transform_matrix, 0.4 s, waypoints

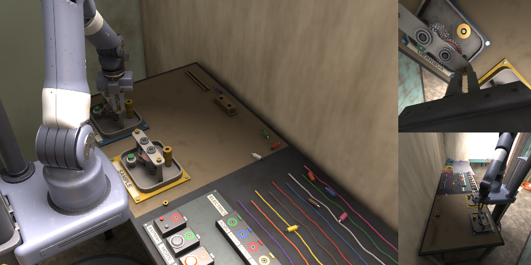R 293 273 119, 0 0 -100, 86 -51 0, 13. Base. Camera -48 -752 939, 40 63 -67, 85 -53 1
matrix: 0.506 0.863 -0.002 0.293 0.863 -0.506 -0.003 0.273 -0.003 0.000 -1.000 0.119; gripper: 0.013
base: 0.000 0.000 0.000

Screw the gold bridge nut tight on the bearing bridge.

matrix: 0.492 0.871 -0.002 0.293 0.871 -0.492 -0.004 0.274 -0.005 0.000 -1.000 0.119; gripper: 0.028
